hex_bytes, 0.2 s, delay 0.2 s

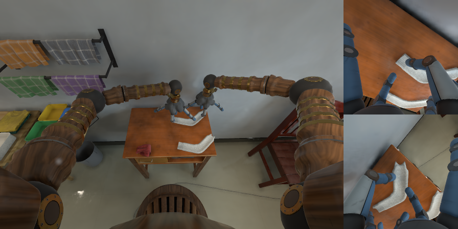R 221 807 606, 0 100 0, -2 0 -100, 44, tips 0 -32 178, 146 0 157, 0 32 179, -146 0 158. L 15 807 557, 0 100 -1, 25 1 97, 44, tips 0 32 179, 146 0 157, 0 -32 179, -144 0 160. Base. Head 0 55. Camera 860, -1 82 58, 100 1 0

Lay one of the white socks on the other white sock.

7F58028C2800800800C628008008008008008008008008008008008007F88098BF800800800C64800800800800800800800800800800800800800800800800800
